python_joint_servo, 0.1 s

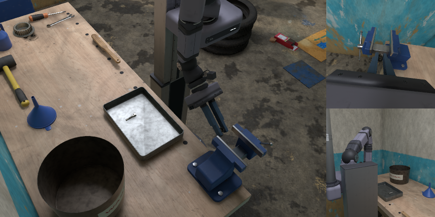R joints 52 50 136 132 58 -6, 435 -197 108, 81 0 -59, 0 -100 0, 17. Torso joints 976. Camera 796 -747 956, -51 40 -76, 59 81 3
arm.servo_j([0.903, 0.877, 2.378, 2.296, 1.013, -0.102])
arm.gripper.move(0.017)
torso.move(0.976)

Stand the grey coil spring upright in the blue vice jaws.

arm.servo_j([0.814, 0.887, 2.308, 2.354, 0.976, -0.044])
arm.gripper.move(0.000)
